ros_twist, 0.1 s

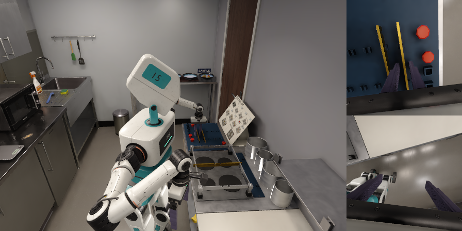R 329 -330 310, 0 0 -100, 0 -100 0, 128. L 153 675 17, 0 0 -100, -92 -40 0, 28. Base. Camera 506 -867 1046, -31 82 -47, 94 35 -1

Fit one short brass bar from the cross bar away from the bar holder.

right_twist: {linear: {x: 0.000, y: 0.000, z: 0.000}, angular: {x: 0.00, y: 0.00, z: 0.00}}
right_gripper: {position: 0.128}
left_twist: {linear: {x: 0.000, y: 0.000, z: 0.000}, angular: {x: 0.00, y: 0.00, z: 0.00}}
left_gripper: {position: 0.000}
cmd_vel: {linear: {x: 0.000, y: 0.000}, angular: {z: 0.00}}
